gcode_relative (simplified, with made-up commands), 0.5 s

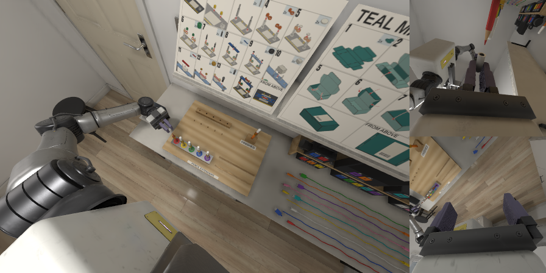R 299 -330 596, 0 0 -100, -39 -92 0, 94. L 319 335 221, -13 -99 0, 99 -13 0, 12. Base. Head 37 69. Camera 205 33 813, 29 22 -93, 60 -80 0

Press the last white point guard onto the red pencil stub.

T2 G91 G1 X-0.3 Y-0.6 Z-9.3 A0.0 B0.0 C0.0 S0.2
